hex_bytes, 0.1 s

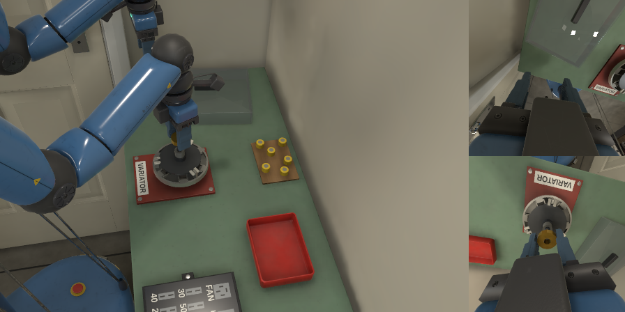R -94 775 702, 0 100 0, -55 0 83, 35. L -190 746 961, 0 100 0, 33 0 -94, 60. Base. Camera 908, 3 76 64, 100 -3 0

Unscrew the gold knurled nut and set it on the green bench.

7CD7AE8267FF7FF967FEC8008008008008008005C9800800800
